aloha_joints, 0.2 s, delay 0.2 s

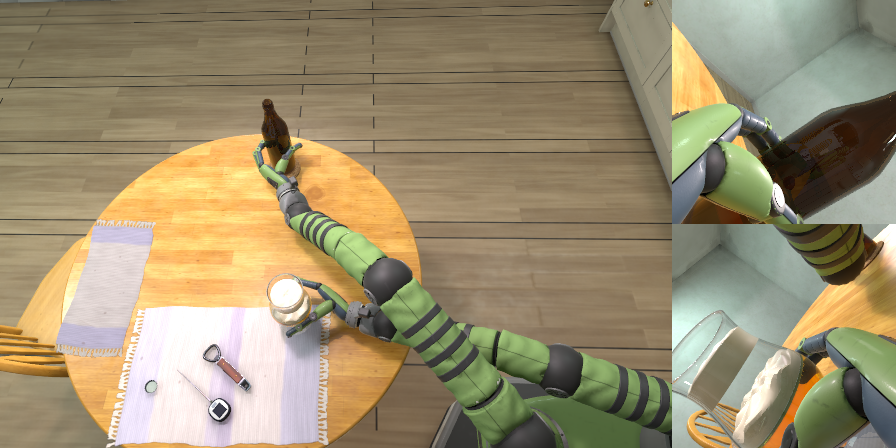R joints -70 102 -3 27 -8 -19 93, 336 736 84, -34 94 -3, 94 34 0, 94, tips 14 -11 146, 23 101 144, 6 96 144. L joints 34 56 -17 54 152 34 -69, 837 787 108, 98 -18 -3, -18 -98 -1, 79, tips 14 7 145, 22 -87 144, 5 -87 144. Torso joints 275. Camera -8 554 1152, 48 6 -87, 3 -100 -5
[0.596, 0.976, -0.291, 0.934, 2.651, 0.594, -1.203, 0.66, 0.014, 0.007, 0.145, 0.022, -0.087, 0.144, 0.005, -0.087, 0.144, -1.217, 1.775, -0.057, 0.474, -0.138, -0.329, 1.621, 0.80, 0.014, -0.011, 0.146, 0.023, 0.101, 0.144, 0.006, 0.096, 0.144, 0.275]

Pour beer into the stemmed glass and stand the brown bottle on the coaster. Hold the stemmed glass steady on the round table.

[0.594, 0.974, -0.293, 0.937, 2.652, 0.595, -1.206, 0.67, 0.014, 0.008, 0.146, 0.022, -0.088, 0.144, 0.005, -0.088, 0.144, -1.217, 1.772, -0.057, 0.477, -0.138, -0.330, 1.620, 0.88, 0.015, -0.022, 0.143, 0.023, 0.105, 0.145, 0.007, 0.105, 0.144, 0.275]
